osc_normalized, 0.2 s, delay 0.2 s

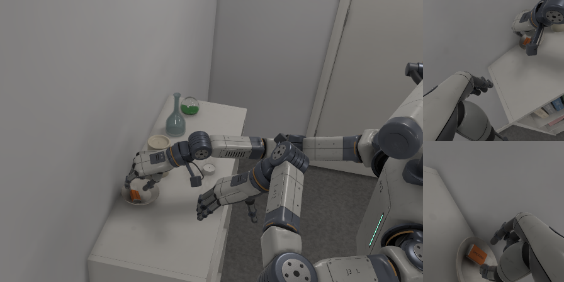R 694 -134 52, 41 -7 -91, 82 45 34, 23, tips 15 19 125, 15 70 125, 7 44 64, -10 42 57, -22 41 52. L 420 39 193, 0 0 -100, -100 0 0, 96, tips 15 12 123, 21 -106 124, 4 -106 125, -13 -107 122, -28 -104 102. Camera 381 816 987, 10 -79 -61, -98 -19 8

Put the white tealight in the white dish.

[-0.235, -0.051, 0.166, 0.097, 0.051, -0.092, 0.05, 0.000, 0.000, 0.000, 0.000, 0.000, 0.000, 0.000, 0.003, 0.012, 0.000, -0.003, 0.012, 0.003, -0.003, 0.011, 0.000, 0.000, 0.000, 0.000, 0.000, 0.000, -1.00, 0.000, 0.000, 0.000, 0.000, 0.000, 0.000, 0.000, 0.000, 0.000, 0.000, 0.000, 0.000, 0.000, 0.000, 0.000]
